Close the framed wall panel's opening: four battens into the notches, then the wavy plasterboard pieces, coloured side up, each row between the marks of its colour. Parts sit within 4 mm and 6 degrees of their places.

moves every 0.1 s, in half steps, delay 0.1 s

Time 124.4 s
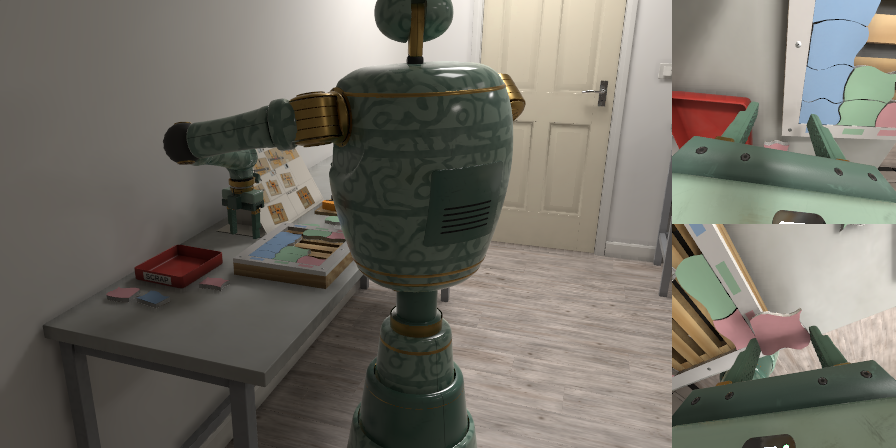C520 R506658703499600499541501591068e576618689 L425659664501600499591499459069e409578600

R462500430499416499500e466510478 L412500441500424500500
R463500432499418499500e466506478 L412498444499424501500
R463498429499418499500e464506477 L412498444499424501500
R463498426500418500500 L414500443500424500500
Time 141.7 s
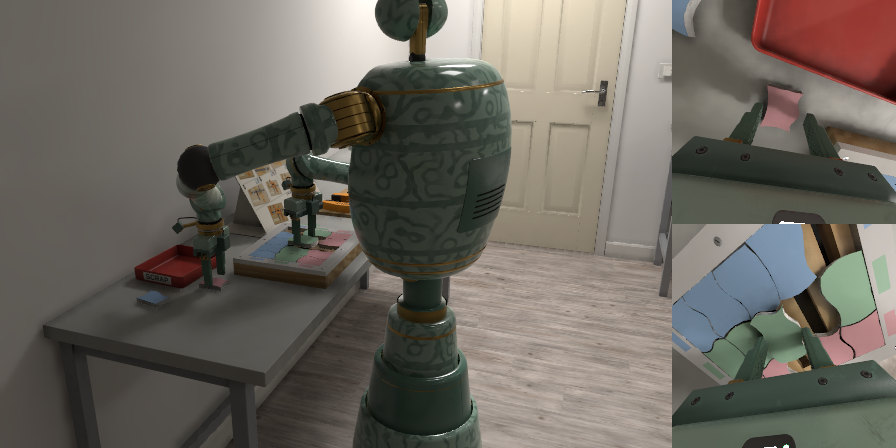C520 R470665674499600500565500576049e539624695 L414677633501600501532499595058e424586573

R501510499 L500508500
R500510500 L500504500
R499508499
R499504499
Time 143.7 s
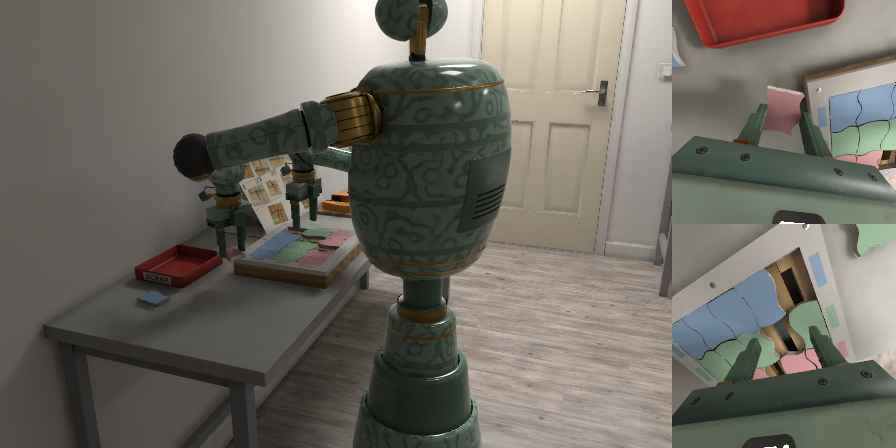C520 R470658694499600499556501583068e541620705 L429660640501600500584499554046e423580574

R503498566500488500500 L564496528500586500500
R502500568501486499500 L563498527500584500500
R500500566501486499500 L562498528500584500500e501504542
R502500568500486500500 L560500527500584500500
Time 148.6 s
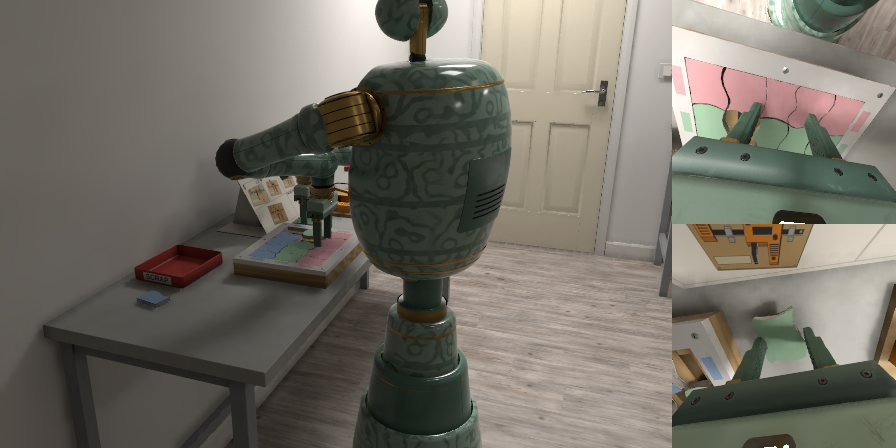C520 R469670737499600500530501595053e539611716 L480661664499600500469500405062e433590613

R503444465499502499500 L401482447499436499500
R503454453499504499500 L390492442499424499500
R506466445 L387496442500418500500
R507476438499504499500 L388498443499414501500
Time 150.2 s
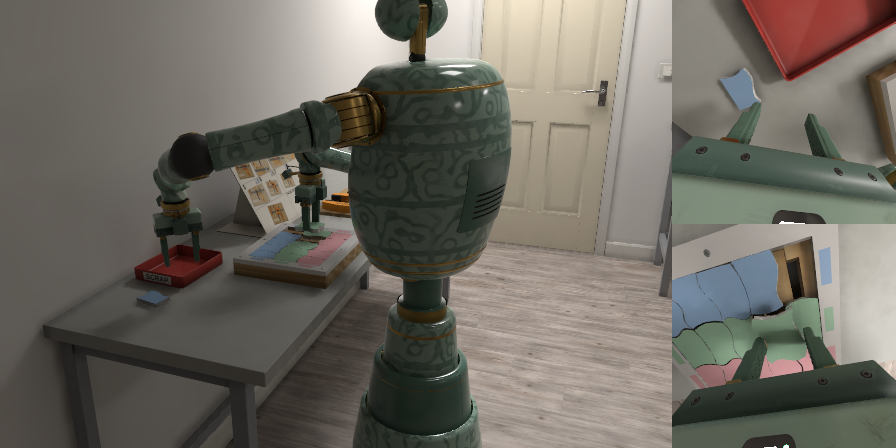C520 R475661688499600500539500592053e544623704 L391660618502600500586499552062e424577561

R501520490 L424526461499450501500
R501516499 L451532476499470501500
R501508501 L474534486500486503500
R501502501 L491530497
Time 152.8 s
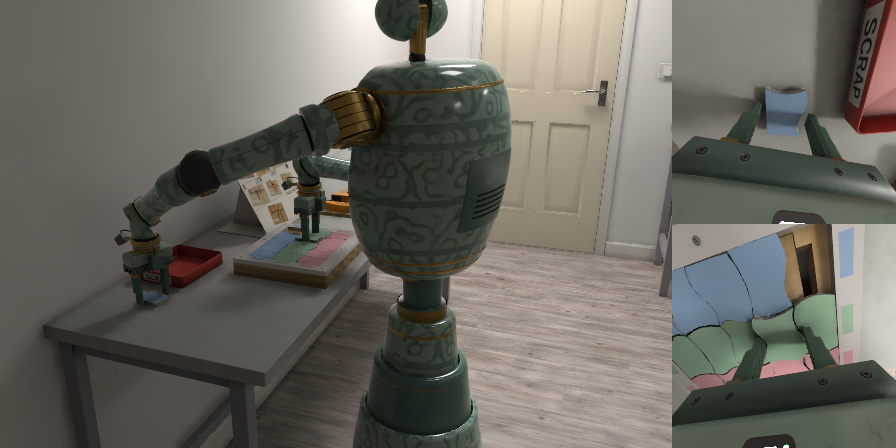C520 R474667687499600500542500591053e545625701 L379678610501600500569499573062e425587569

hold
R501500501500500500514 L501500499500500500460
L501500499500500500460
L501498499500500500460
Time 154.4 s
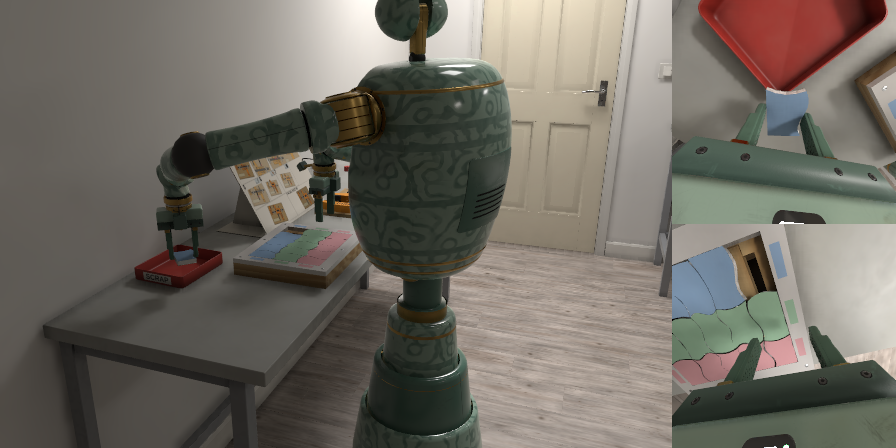C520 R487656703499600500542501591067e557620718 L400659634501600499600499508049e423579574

R539500551e541500517 L574500584500582500500
R539500551e541500515 L576500583501584499500
R538500550e541498515 L576498583501584499500
R535498547e537494516 L573498580500582500500
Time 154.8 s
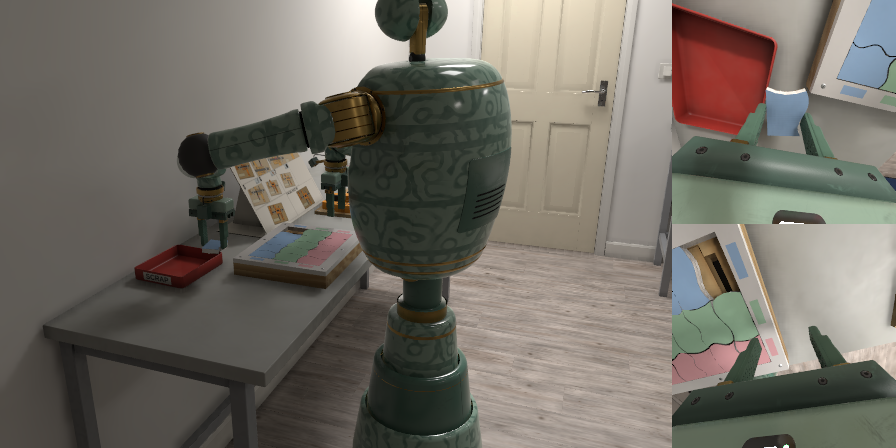C520 R495656714499600499542501591067e566619721 L416659652500600499586499448049e423582588

R532500542e534496513 L573500580500582500500
R523500531e523496508 L574500582501582499500
R512498514 L576498583503582500500
L576498586501584501500
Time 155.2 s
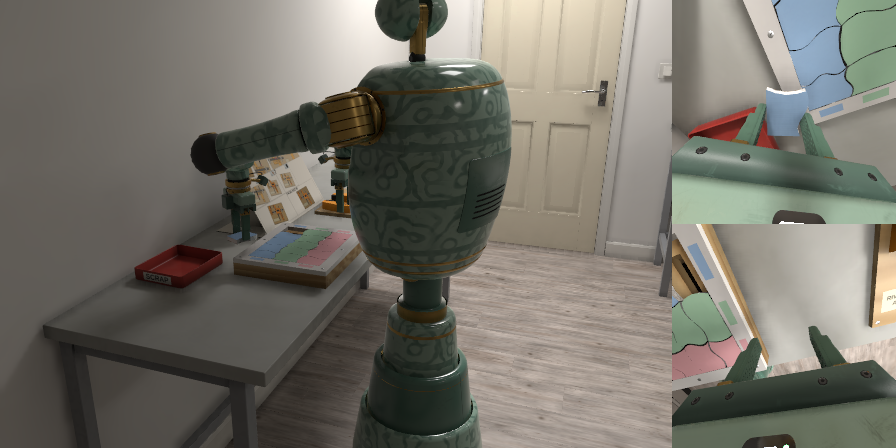C520 R500656722499600500542501591067e572619723 L431659670500600499540499408049e428585604

R501500499 L577498587500584500500
L581498591500582500500
L586500593503578500500
L578504583503566500500
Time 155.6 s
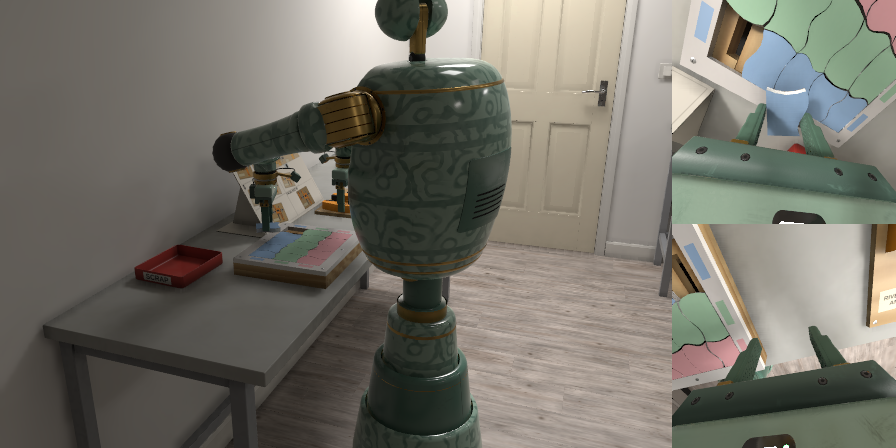C520 R501656722499600500542501591067e572619723 L448659689499600499480499402049e439589624

L561508566501552501500
L542512548501534501500
L526518530500518500500
L514520514501508499500
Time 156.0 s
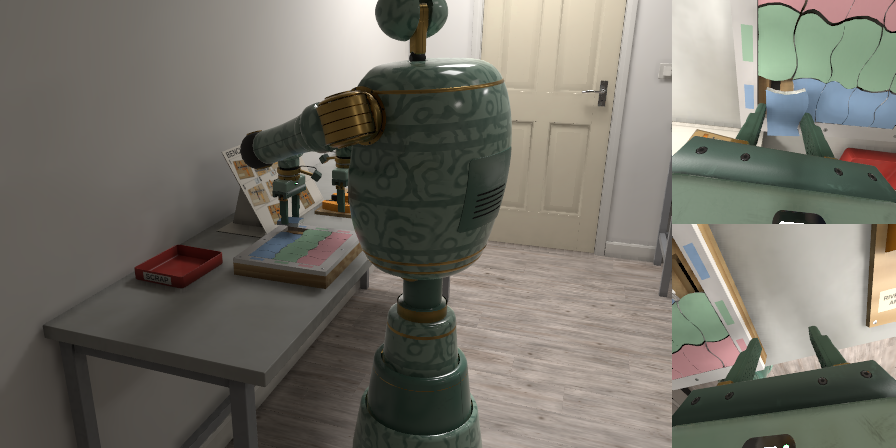C520 R501656722499600500542501591067e572619723 L460661703499600499449499414049e451591635

L506520506
L500516500
hold
L500504500
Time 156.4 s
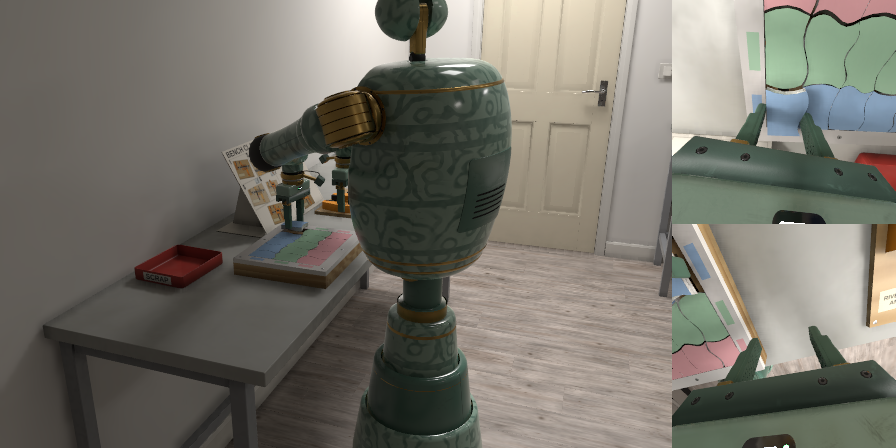C520 R501656722499600500542501591067e572619723 L461665704500600500447500415049e452593635

L500500500
hold
hold
hold
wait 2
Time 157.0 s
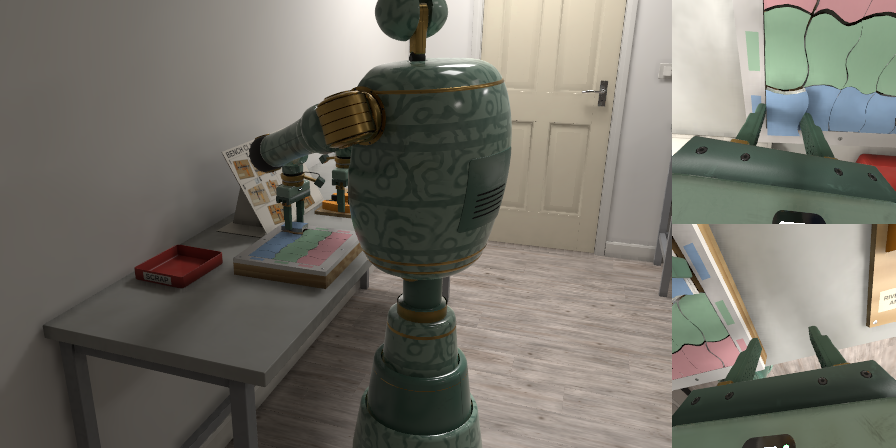C520 R501656722499600500542501591067e572619723 L461665704499600500447500415049e453593635

hold
L501500501499502501500
L502502504
L502504504500502500500
L499506501
L500508500
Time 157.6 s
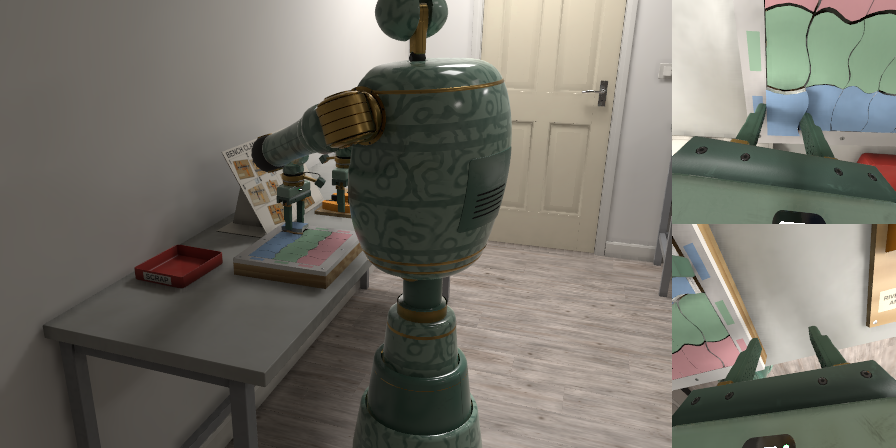C520 R501656722499600500542501591067e572619723 L461666705499600499446499416049e454593636

L501508499
L501506499
L500506500
hold
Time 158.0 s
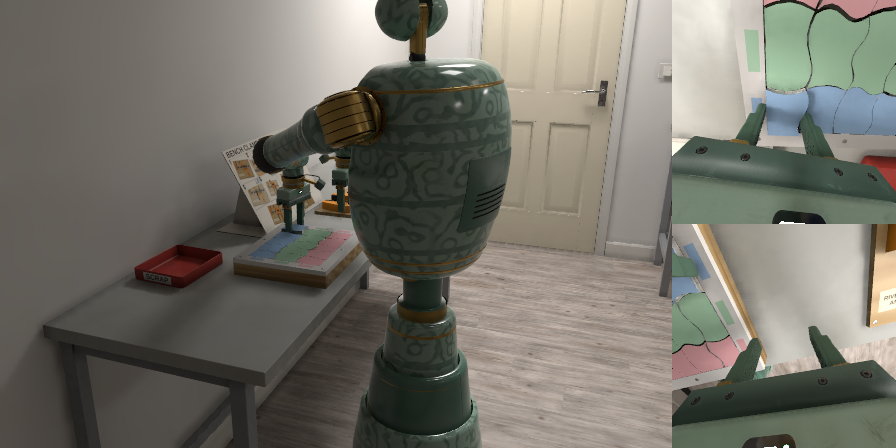C520 R501656722499600500542501591067e572619723 L461668705499600500446499416049e455594636

hold
hold
L501498499500500500514
hold
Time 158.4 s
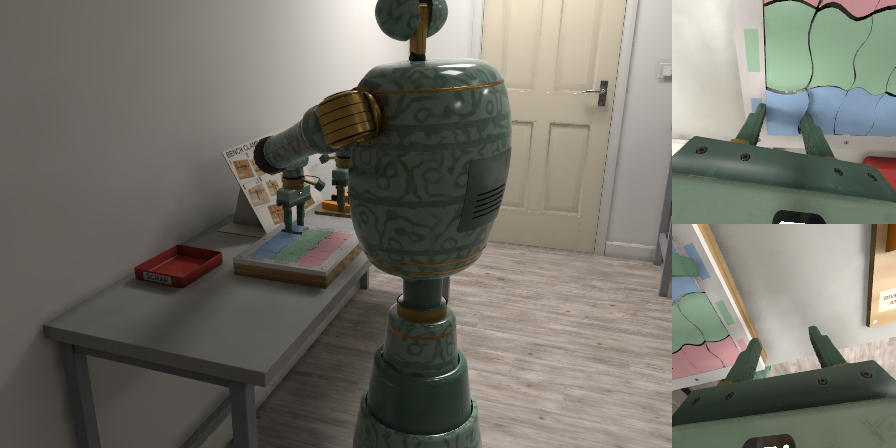C520 R501656722499600500542501591067e572619723 L461668705499600500446499416056e455594636

hold
L499500499
L499490499
L500472500e486480500
L500448500
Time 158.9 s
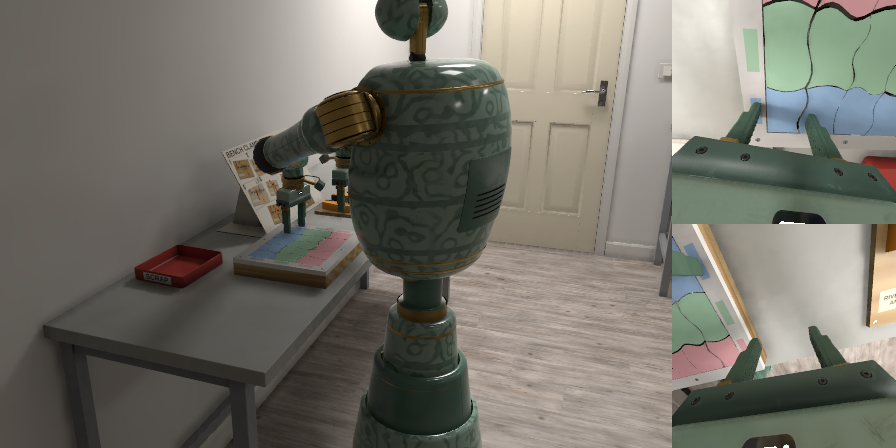C520 R501656722499600500542501591067e572619723 L461667705499600500446499416063e454592636

L497426497
R500498500 L488406489
L475390479
L455406466500500500500
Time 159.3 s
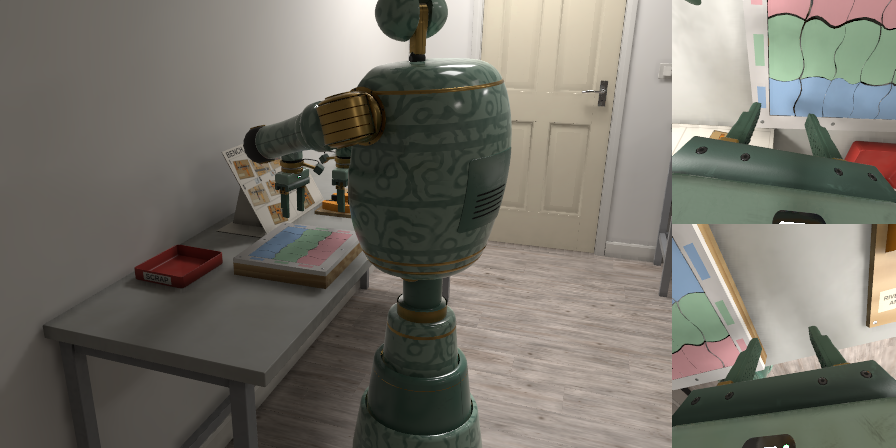C520 R501656722499600500542501591067e572619723 L459650703499600500446499416063e445583633

L438444452
L436476448
L447492457
L465498473
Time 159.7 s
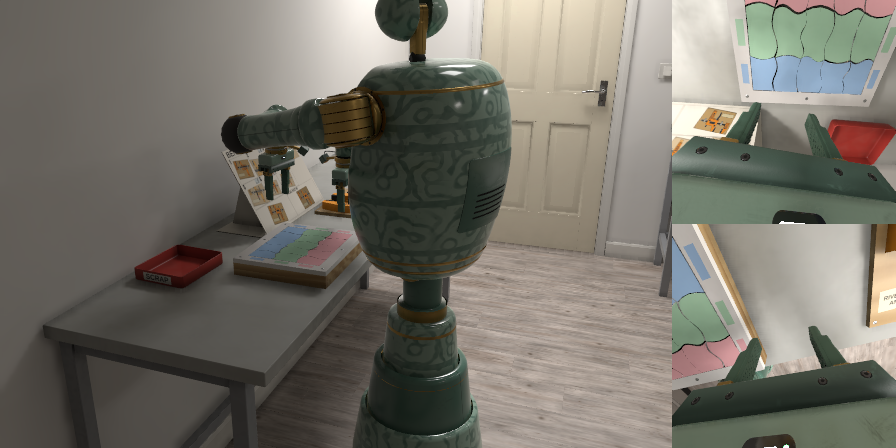C520 R500656722499600500542501591067e572619723 L447639694499600500446500416063e435579623

L487500488
hold
hold
hold
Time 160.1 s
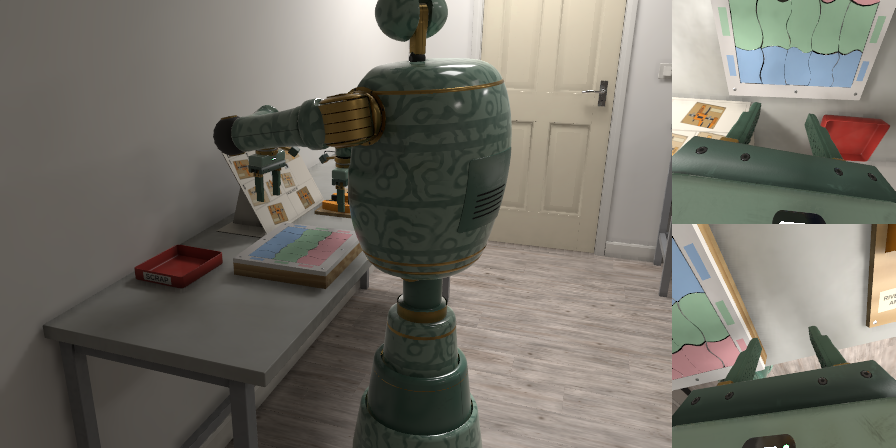C520 R501656722499600500542501591067e572619723 L444639692499600500446500416063e434579621

hold
hold
hold
hold
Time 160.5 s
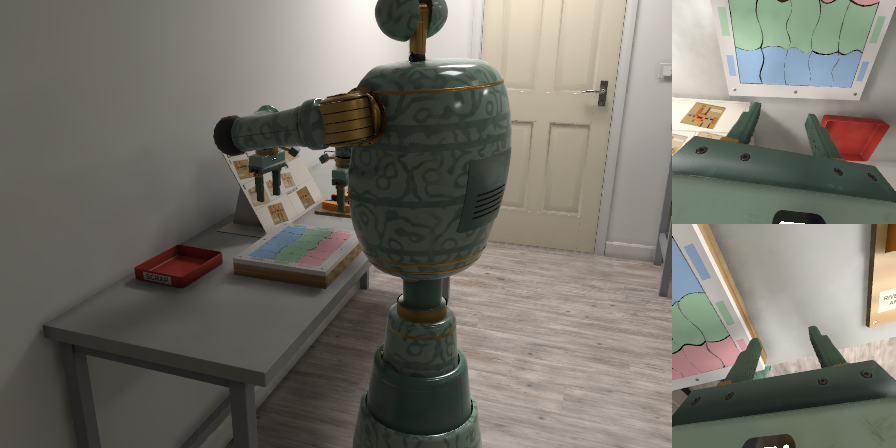C520 R501656722499600500542501591067e572619723 L444639692499600500446499416063e435579621

hold
hold
hold
hold
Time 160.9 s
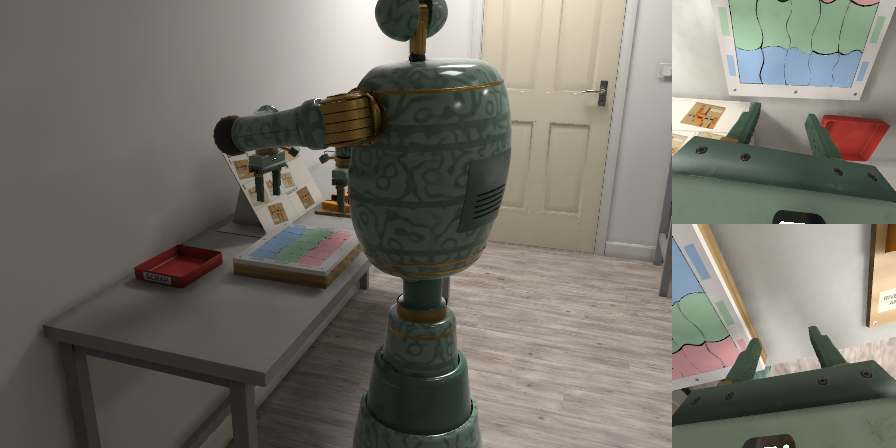C520 R501656722499600500542501591067e572619723 L444639692499600500446499416063e435579621

done
